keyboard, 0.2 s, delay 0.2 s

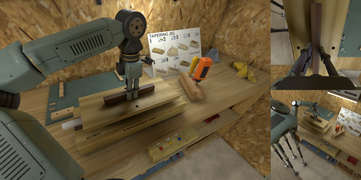R -19 321 355, -2 100 -1, -43 0 90, 22. Base. Camera 476, 0 66 75, 100 0 0

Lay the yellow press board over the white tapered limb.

> f4 x22
